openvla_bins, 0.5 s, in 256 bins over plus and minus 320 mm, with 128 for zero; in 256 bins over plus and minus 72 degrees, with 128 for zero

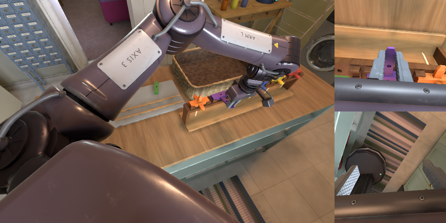R 554 161 332, 0 58 81, 80 48 -35, 110. L 274 -32 626, -6 46 89, -93 29 -21, 17. Base. Head 36 54. Camera 1541, 0 -58 -81

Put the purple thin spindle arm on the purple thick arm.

128 128 128 128 128 128 255 127 129 131 141 125 130 0 128 128 128 128 128
